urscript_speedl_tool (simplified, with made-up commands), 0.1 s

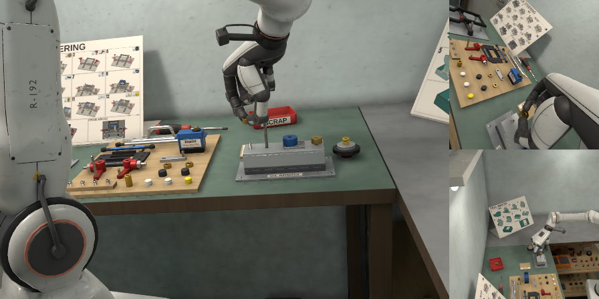R 18 293 953, 0 100 3, -43 -2 90, 5, tips 24 47 154, 25 84 157, 9 64 89, -14 61 80, -31 60 72. Base. Camera 400, -4 34 94, 99 11 0

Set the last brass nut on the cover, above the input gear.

speedl(in_tool([0.002, -0.006, 0.104, 0.00, 0.00, 0.00]), a=5)
rq_move(255)
set_thumb([0.000, 0.000, 0.000])
set_index([0.000, 0.000, 0.000])
set_middle([0.000, 0.000, 0.000])
set_ring([0.000, 0.000, 0.000])
set_little([0.000, 0.000, 0.000])
set_base([0.000, 0.000, 0.00])
